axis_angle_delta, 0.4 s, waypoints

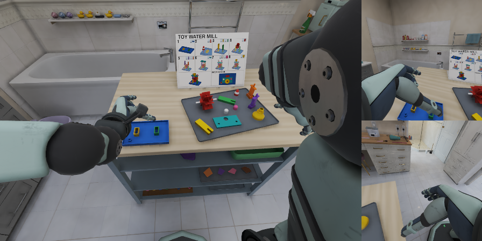R 338 -429 232, 43 -35 -83, -84 -49 -23, 81, tips 13 -10 103, 18 89 104, 3 90 105, -11 90 102. L 484 -6 246, 47 -65 -59, -87 -44 -20, 61, tips 13 11 103, 13 -89 104, 5 -36 64, -9 -33 58. Base. Head -16 47. Camera 130 -22 550, 65 -19 -73, -28 -96 0

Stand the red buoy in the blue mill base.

right rotation: 0.25 -0.94 0.24 0.1; gripper: 6.3; index: -0.4 0.0 0.0; middle: 0.1 -5.2 -3.2; ring: 0.2 -5.6 -2.7
left position: 0.0 0.0 0.0; thumb: 0.0 0.0 0.0; index: 0.1 0.0 0.0; middle: 0.0 0.0 -0.1; ring: 0.0 0.0 -0.2
